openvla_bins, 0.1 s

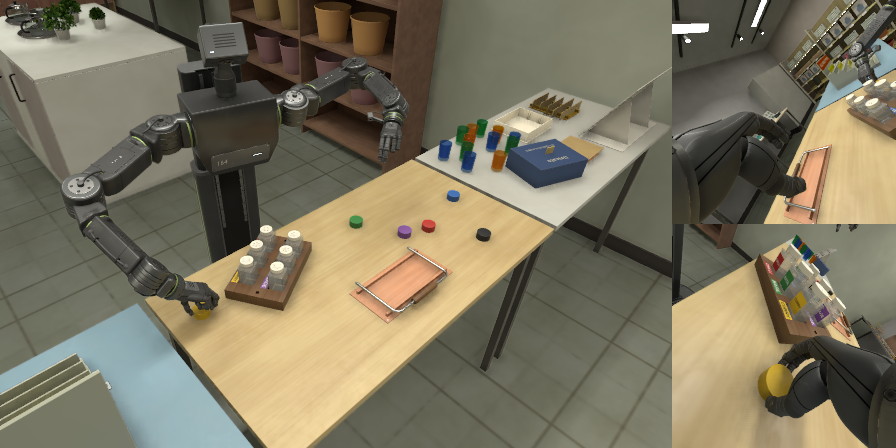R -360 225 1244, -2 79 61, 87 -29 40, 38, tips 12 15 104, 20 66 105, 5 66 105, -8 34 55, -18 33 49. L 145 -198 1427, -11 98 14, 15 -12 98, 49, tips 13 -8 105, 20 -70 105, 5 -70 105, -8 -34 55, -17 -32 50. Base. Camera 970, 2 -79 -61

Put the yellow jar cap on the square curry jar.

128 128 128 128 128 128 67 128 132 125 128 125 127 128 126 127 128 128 127 129 128 127 128 128 128 128 128 128 154 128 128 128 128 128 128 128 128 128 128 128 128 128 128 128 128 128 128
